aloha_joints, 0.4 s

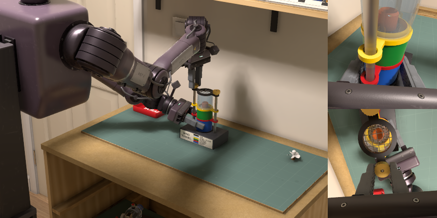R joints 53 -14 -1 52 -26 -107 -52, 655 -56 216, 0 0 -100, -100 2 0, 24. L joints 60 5 -111 34 17 33 -101, 657 -100 79, 34 -89 -31, -94 -35 0, 54. Torso joints 866. Base. Camera -756 -1175 910, 68 61 -40, 67 -74 0
[1.044, 0.093, -1.944, 0.595, 0.300, 0.571, -1.761, 0.49, 0.929, -0.246, -0.022, 0.901, -0.452, -1.868, -0.907, 0.21, 0.866, 0.000, 0.000, 0.000]

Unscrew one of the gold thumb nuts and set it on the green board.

[1.045, 0.093, -1.945, 0.595, 0.299, 0.571, -1.761, 0.41, 0.934, -0.251, 0.009, 0.892, -0.542, -1.875, -1.025, 0.13, 0.866, 0.000, 0.000, 0.000]
